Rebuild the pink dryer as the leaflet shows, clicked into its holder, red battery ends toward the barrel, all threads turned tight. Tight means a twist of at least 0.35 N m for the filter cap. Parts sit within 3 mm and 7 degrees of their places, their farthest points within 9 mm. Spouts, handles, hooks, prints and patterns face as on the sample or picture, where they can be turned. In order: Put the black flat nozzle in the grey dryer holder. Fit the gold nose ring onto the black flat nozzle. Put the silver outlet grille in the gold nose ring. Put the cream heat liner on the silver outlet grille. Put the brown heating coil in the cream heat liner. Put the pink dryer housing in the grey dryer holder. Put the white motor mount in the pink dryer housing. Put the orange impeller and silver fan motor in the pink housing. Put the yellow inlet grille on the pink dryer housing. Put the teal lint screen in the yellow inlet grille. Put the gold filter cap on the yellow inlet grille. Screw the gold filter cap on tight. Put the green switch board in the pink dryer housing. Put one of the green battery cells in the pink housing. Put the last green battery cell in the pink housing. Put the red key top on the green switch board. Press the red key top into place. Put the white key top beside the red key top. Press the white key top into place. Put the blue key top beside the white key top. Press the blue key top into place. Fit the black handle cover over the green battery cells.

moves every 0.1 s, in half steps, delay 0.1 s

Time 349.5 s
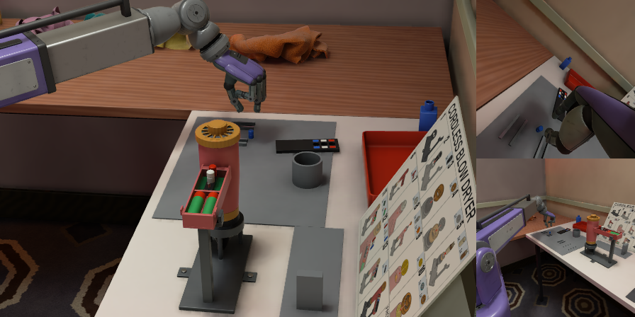C529 R499677627500600500599500484006t515530622i516566623m507536586r492532579l482533570e449628614

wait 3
R499516498
R499534498
R498546497
R499544498
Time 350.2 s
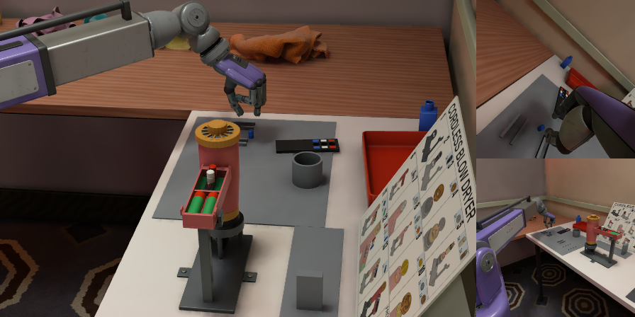C529 R499681626500600500599500484006t515530622i516566623m507536586r492532579l482533570e449631614

R497540499
R497532499
R499524498
R499516498
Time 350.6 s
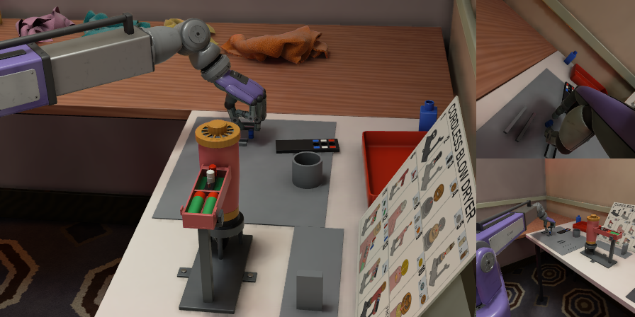C529 R498690626500600500599500484006t515530622i516566623m507536586r492532579l482533570e449640614

R499508498
hold
hold
hold
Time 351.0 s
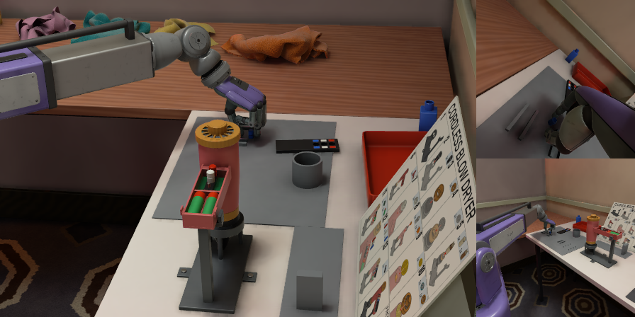C529 R499692626500600500599500484006t515530622i516566623m507536586r492532579l482533570e449641614

Rt500503500i500496499
Rt500505500i501495499
Ri500497499
Rt500504500i500502500
Rt500504500i499504501
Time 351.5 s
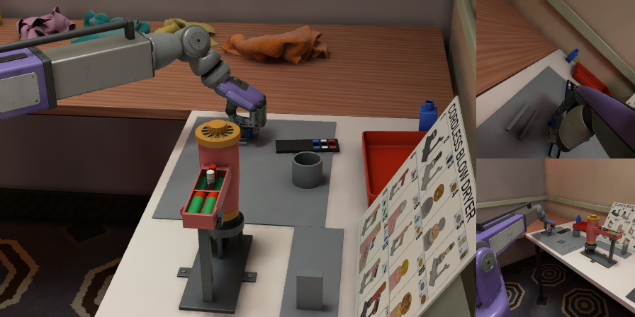C529 R499692626500600500599500484000t515534622i516561622m507536586r492532579l482533570e449641614

Ri499504501
Rt500504500i500507501
Rt500504500i500506500
Rt500504500
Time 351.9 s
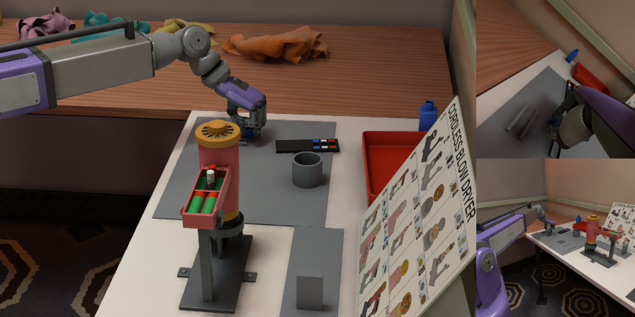C529 R499692626500600500599500484000t515538622i515566623m507536586r492532579l482533570e449641614

Rt500504500
Rt500504500
Rt500503500i500498500
Rt500504498i501491499m500499498r500499498l501500499
